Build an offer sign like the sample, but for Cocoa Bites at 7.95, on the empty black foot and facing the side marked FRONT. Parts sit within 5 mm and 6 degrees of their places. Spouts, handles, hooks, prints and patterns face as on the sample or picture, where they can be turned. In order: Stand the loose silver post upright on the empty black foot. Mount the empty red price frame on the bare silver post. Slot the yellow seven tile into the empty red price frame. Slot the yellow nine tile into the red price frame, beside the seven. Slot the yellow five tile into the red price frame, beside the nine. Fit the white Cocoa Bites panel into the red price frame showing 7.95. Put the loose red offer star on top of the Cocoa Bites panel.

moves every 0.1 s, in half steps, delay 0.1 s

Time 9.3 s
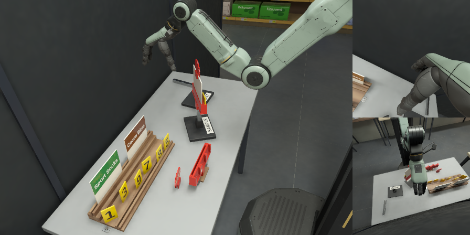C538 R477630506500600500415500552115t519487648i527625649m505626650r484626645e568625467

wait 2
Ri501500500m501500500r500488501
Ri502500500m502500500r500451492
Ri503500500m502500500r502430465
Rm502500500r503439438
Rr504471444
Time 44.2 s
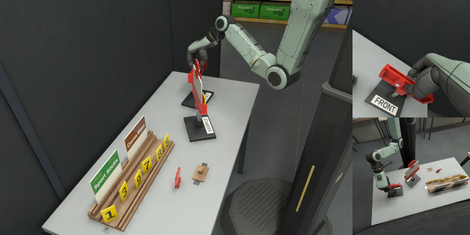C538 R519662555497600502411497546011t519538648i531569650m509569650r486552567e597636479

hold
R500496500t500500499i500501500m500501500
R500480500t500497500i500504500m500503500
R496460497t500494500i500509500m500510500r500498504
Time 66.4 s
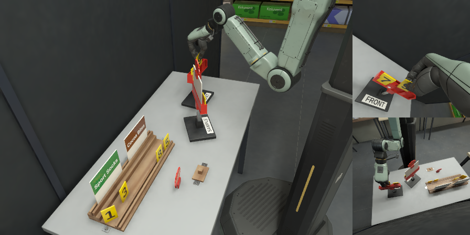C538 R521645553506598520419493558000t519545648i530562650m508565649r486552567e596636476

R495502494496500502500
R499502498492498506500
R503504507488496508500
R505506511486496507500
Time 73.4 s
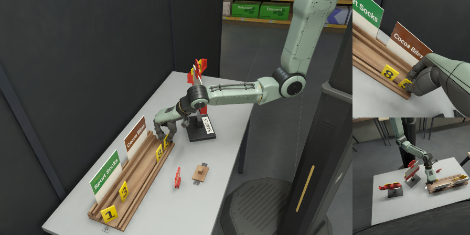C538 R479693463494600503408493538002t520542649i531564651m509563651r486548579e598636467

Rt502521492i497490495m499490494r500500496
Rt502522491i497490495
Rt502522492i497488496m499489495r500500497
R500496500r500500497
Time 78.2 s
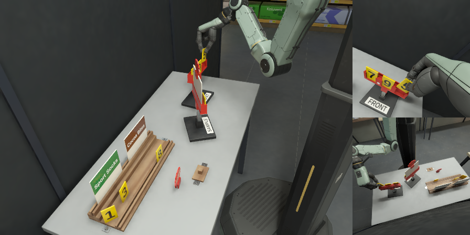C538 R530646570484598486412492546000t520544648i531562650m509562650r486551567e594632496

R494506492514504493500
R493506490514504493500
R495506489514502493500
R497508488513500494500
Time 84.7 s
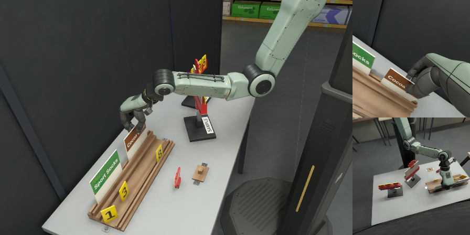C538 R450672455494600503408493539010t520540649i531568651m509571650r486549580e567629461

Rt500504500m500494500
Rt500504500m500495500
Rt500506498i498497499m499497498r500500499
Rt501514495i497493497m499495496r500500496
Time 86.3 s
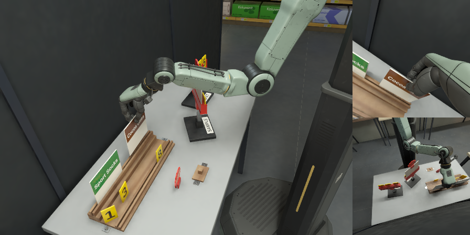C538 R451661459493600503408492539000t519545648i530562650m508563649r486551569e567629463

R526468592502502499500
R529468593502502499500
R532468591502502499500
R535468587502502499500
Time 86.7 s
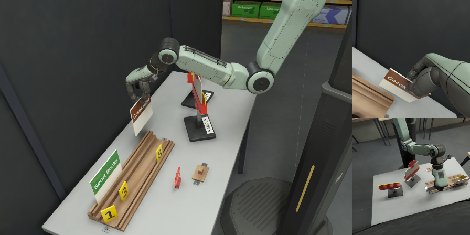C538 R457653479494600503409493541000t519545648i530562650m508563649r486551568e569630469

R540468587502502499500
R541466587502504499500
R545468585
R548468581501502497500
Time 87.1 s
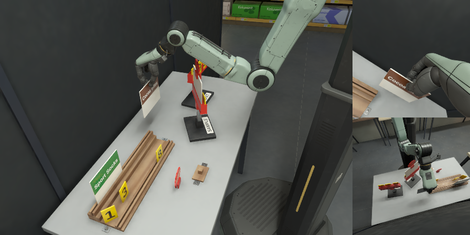C538 R466645498494600504410493542000t519545648i530562650m508563649r486551568e573631474

R550468580503502496500
R553466579
R557466577502502499500
R559466576502504499500
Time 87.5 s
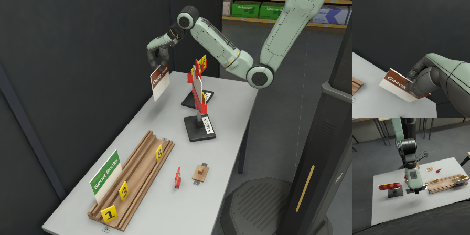C538 R477638516495600505410493543000t519545648i530562650m508563649r486551568e575632480

R562468574
R565468571502502499500
R566468568501502497500
R569468565501504497500
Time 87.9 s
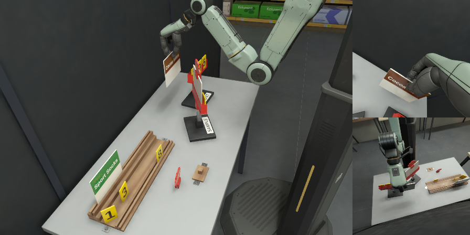C538 R491631533495600506411492545000t519545648i530562650m508563649r486551568e578632485

R570468564
R571468561502502499500m499493496r500501499
R572474557
R568488549501502497500
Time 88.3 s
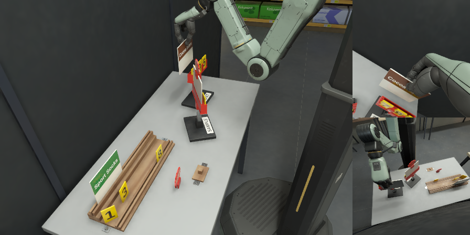C538 R507623547495600507412492546000t519545648i530562650m508563649r486551568e581631492

R547512533
R521530516
R506524504
hold
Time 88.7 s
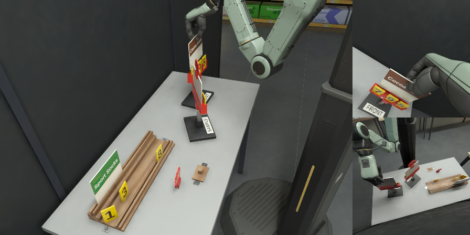C538 R518625555496600507412493547000t519545648i530562650m507563649r486552567e585631494

hold
hold
R500500500502502499500
R499502498502504499500
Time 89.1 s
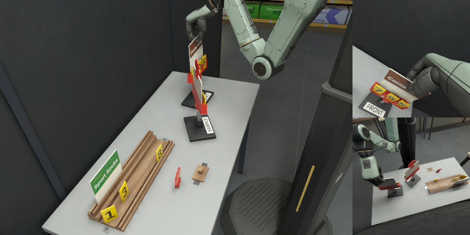C538 R518626555496600507412493547000t519545648i530562650m507563649r486552567e586632493

R499506494503506501500
R500508496
R499510498
R498510501
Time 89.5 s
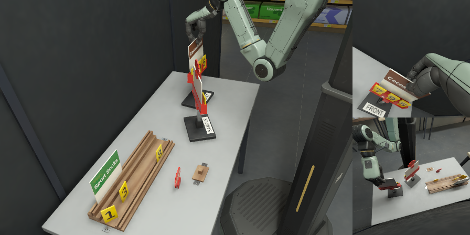C538 R518627554496600509414492550000t519545648i530562650m507563649r486552567e587632491

R496508500
R496506497
R497506495
R497506495
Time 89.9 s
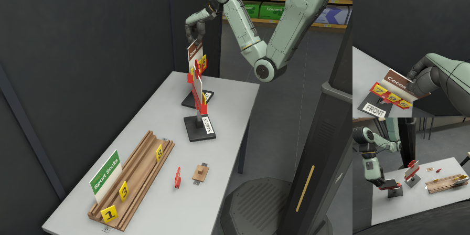C538 R517629554496600509414492550000t519545648i530562650m507563649r486552567e587633490

R499508498
R502510499498500501500
R504510503496500502500
R504510505496500502500
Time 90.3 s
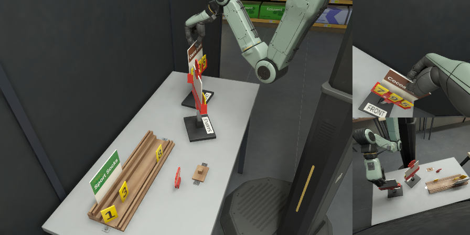C538 R517631553496600509414492550000t519545648i530562650m507563649r486552567e588633488

R505510506495500503500
R503508507495500503500
R503508507497500504500
R504508505497500504500t501519493i498488495m500493497
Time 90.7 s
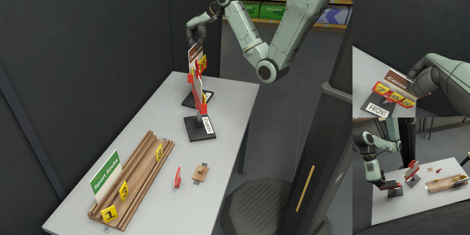C538 R518633555494600505414493550000t519545648i530562650m507563649r486552567e589633489

R504510503
R504510503498500501500
R501510502
R500510500
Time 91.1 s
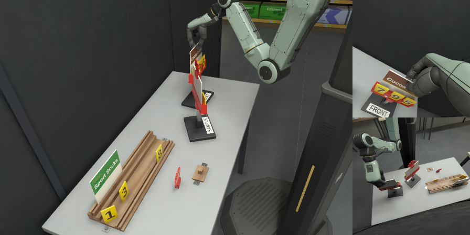C538 R518635555493600503414492550000t519545648i532561649m508564650r486552567e590634488

R500512500
R500512500
R500510500
R500508500
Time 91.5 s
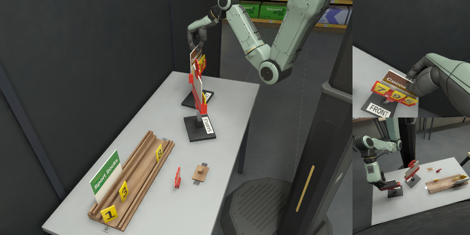C538 R518638556493600503414492550000t519545648i532561649m508564650r486552567e591634487

hold
hold
R500502500500512500500
R500502500500520500500
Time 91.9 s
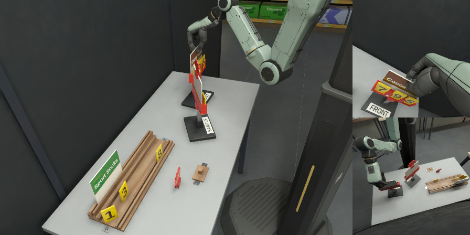C538 R518639556493600503414492550000t519545648i532561649m508564650r486552567e592634486

R500502500500514500500
R500502500
hold
hold
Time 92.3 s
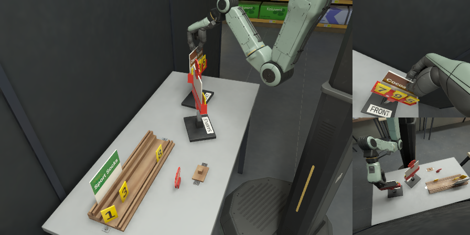C538 R518639556493600504419492558000t519545648i532561649m508564650r486552567e592634484

Rt501510497i498495498m500496498
R500500500t500499500i500499500m500499500
Ri500501500m500501500
hold
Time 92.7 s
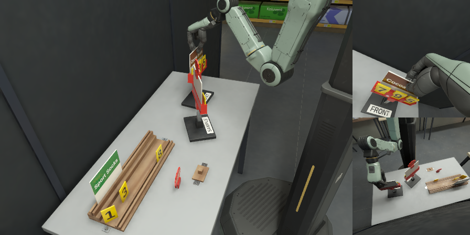C538 R518639556493600504419492558000t518544648i532561650m508565650r486552567e592634484

Rt500500499i500501500m500501500
R500496500i500502500m500501500
R500478500t500496500i501507500m500506500r500500501
R496458497t501491501i500513500m500510500r500498506
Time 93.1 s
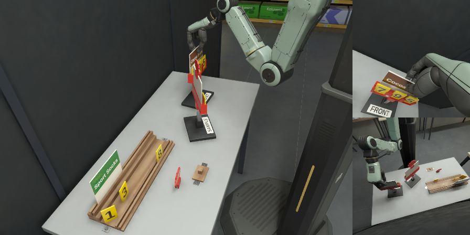C538 R519638556493600504419492558003t518543648i532563649m508567650r486552567e592634485

R486448480499498498500t501489501i500514501m500511500
R473448458498496496500t501493501i499510501r500499506
R457466434498496496500t500498500i499505500r500499506
R448488419498494496500r500499506
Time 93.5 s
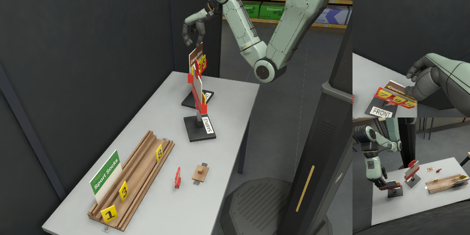C538 R514627549494600503418493557026t519533649i532578650m508578650r486550574e587633489

R444504411498492496500t500501500
R445514413496494497500r500499503
R446524415496494497500
R449534416499494498500
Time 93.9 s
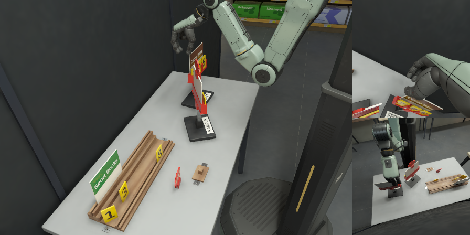C538 R502629529497600502415496553026t519533649i531579650m508578650r486548579e583633484

R452540414499494498500
R458540412499492498500
R467542412500492500500
R475544410498492501500
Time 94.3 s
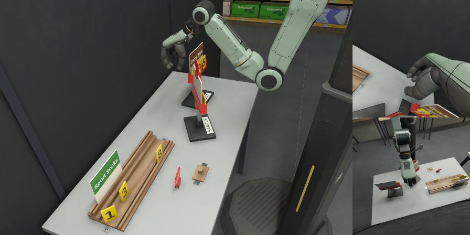C538 R492637510499600502413498549026t519533649i531579650m508578650r486548580e583634477

R482542407498492501500
R487540404500492500500
R494538403500492500500
R500538402498492501500
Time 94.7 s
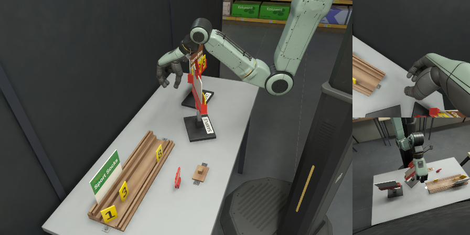C538 R488647489500600503410499544026t519533649i531579650m508578650r486548580e589635471

R503538403498492501500
R504540403498492501500
R503540403499492503500
R503544405499492503500
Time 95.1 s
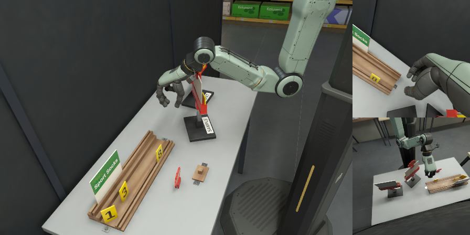C538 R488656467499600503408498538026t519533649i531579650m508578650r486548580e595636468

R502544406499492503500
R502546408499492503500
R502548408498492501500
R502548406498492501500
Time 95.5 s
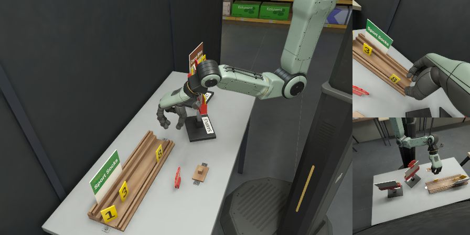C538 R489666446497600503406496533026t519533649i531579650m508578650r486548580e598636466

R503546405497492504500
R504544407498492505500
R507546412497492504500
R508550423499492503500
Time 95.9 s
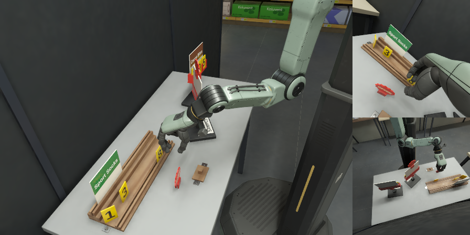C538 R489676425494600503404494527026t519533649i531579650m508578650r486548580e596636464

R505550451
R502546477498498501500
R501528493
hold
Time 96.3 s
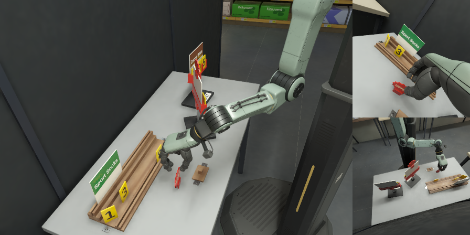C538 R490687415493600503403493524026t519533649i531579650m508578650r486548580e594636461

hold
hold
hold
R500516500t500504500i500497500m500496500
R500532500t500506500i500496500m500494500
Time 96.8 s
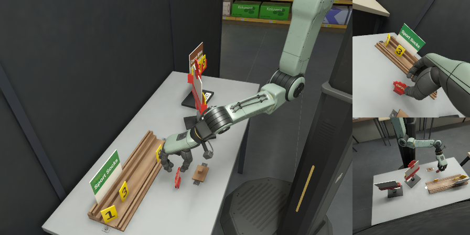C538 R490687415493600502403493524026t519533649i531579650m508578650r486548580e594636461

R500536500i500496500
R500532500498500501500t500505500i500496501m500494500
R501520502t500505500i500496501m500494500
Rt500505500i500495500m500494500
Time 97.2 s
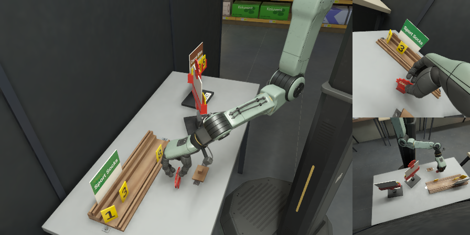C538 R490694415493600502403493524015t519539649i531574650m508572650r486548580e594636461

R500500500t500505500i499493500m500494500
Rt500505500i499493500m500494500
Rt500505500i500493500
Rt500502499i500497499m500499499
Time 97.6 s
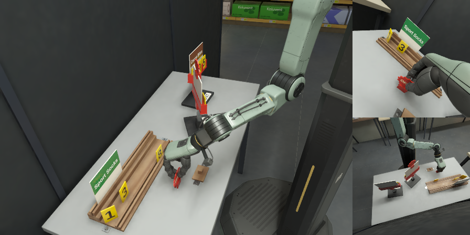C538 R490695415493600501403493524002t520545649i531568651m508565651r486548580e595636462

Rt501510496i499495497m500496497r500500498
Rt502519493i498492496m499492495r500500496
Rt503524491i498490496m499489494
Rt503522491m499489494r500500496
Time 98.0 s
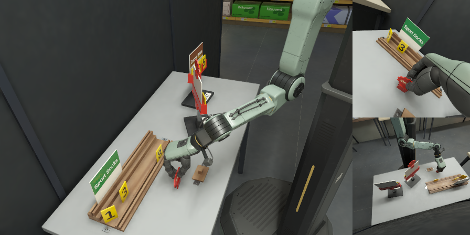C538 R490695415493600501403493524000t520546648i531565650m508564650r486548578e595636462

Ri497489496m499488494r500500497
Rr500500497
R500496500r500501497
R501476502
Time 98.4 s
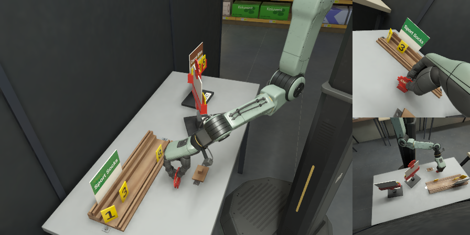C538 R490695415493600501403493524000t520547648i530565650m508564650r486548574e595636462

R501454506r500501497
R498438528499502498500
R496432553r500501497
R497434572502502499500
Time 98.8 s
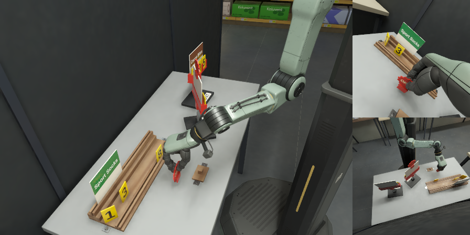C538 R490686418493600501403493525000t520547648i530565650m508563650r486549570e595636463

R499438585502504499500
R500440589r500502499
R503438590500504500500
R503438590500504500500
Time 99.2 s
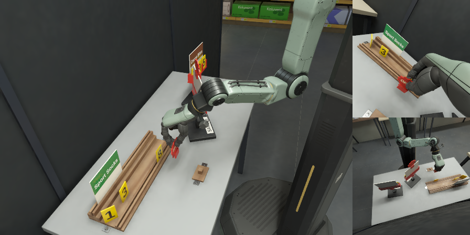C538 R490672436494600501404494527000t520547648i530565650m508563650r486551568e600636466

R503438590502504499500
R502438588502504499500
R502438588502506499500
R500438589
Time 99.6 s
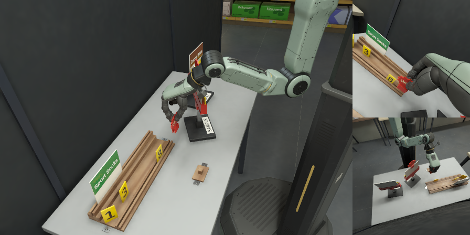C538 R491658455494600501405494529000t520547648i530565650m508563650r486552568e602636468

R500440589503504501500
R501440590503504501500
R503438590503504501500
R505440589503504501500
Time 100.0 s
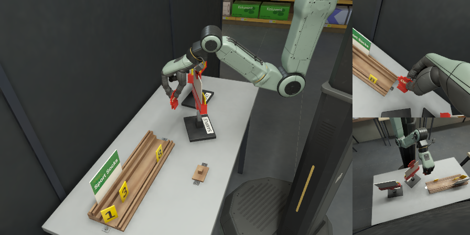C538 R491644475493600501406493532000t520547648i530565650m508563650r486552568e597636469

R507440590501504502500
R515442591501504502500
R519444591502504504500
R524448591502504504500
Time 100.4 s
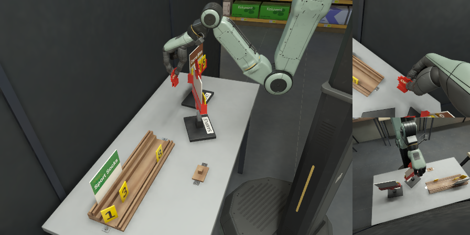C538 R493631496492600502407492535000t520547648i530565650m508563650r486552568e588635473

R528450591504504503500
R532456591504504503500
R536462594
R540470596503504501500
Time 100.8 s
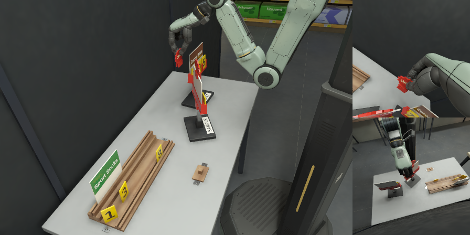C538 R500620516489599503408488537000t520547648i530565650m508563650r486552568e582633481

R542476597503504501500
R546482596503504501500
R548490595
R546498591502504499500
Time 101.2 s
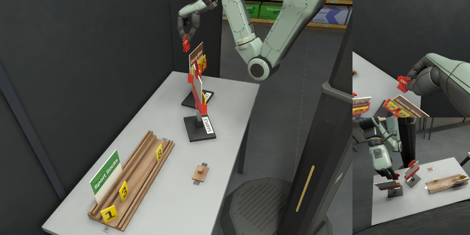C538 R509614538487599505409487539000t520547648i530565650m508563650r486552568e581631492

R543508581500504496500
R530526552498502492500
R512538525497502490500
R503526505498502492500
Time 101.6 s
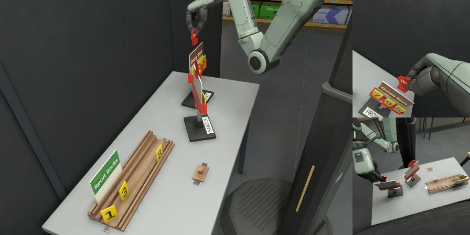C538 R518616555490599504409489541000t520547648i530565650m508563650r486552568e583629500

R499508498
hold
hold
Rt502522492i499490496
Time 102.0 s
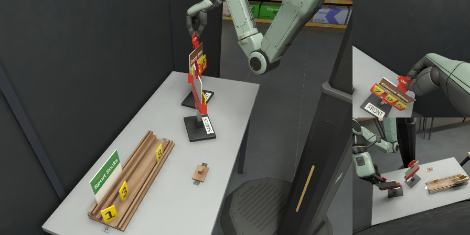C538 R519620556494600503409493541000t520547648i530565650m508563650r486552568e583629499

R502504499501496502500
R501508497502492504500
R501510497
R500510500
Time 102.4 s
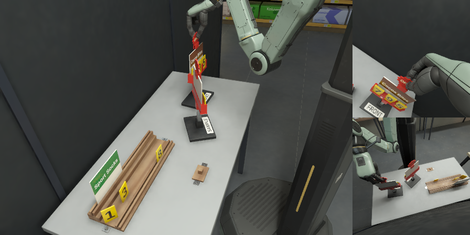C538 R519621556492600504408492539000t520547648i531565650m508564650r486552568e585630499

R501512502
R500516500
R500500500
hold
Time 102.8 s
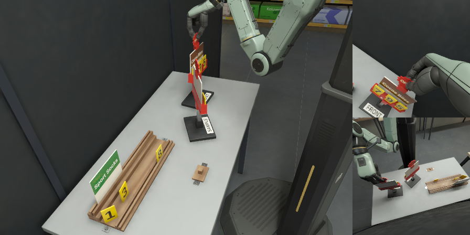C538 R519622556492600504408491538000t520547648i532565650m508564650r486552568e585630497

hold
hold
hold
hold
